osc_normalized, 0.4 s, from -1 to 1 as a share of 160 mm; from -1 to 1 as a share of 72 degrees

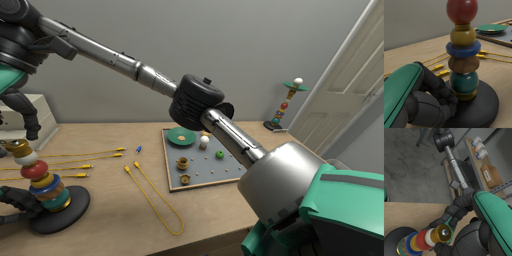R 526 46 257, 0 0 -100, -50 87 0, 33, tips 15 23 124, 24 71 125, 6 70 125, -10 40 66, -22 39 59. L 529 93 41, -20 -58 -79, -73 63 -27, 0, tips 14 -42 123, 21 -51 126, 4 -52 125, -12 -49 120, -28 -53 109. Base. Head -41 24. Camera 172 -61 473, 58 -60 -55, -64 -76 15

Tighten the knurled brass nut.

[0.003, -0.001, 0.002, -0.005, 0.003, -0.083, 0.53, 0.005, 0.029, 0.000, 0.000, -0.040, 0.000, 0.002, -0.037, 0.000, 0.000, 0.000, 0.000, 0.000, 0.000, 0.000, 0.000, 0.000, 0.000, 0.000, 0.000, 0.000, 1.00, 0.000, 0.000, 0.000, 0.000, 0.000, 0.000, 0.000, 0.000, 0.000, 0.000, 0.000, 0.000, 0.000, 0.000, 0.000, 0.000, 0.000, 0.000, 0.000, 0.000]
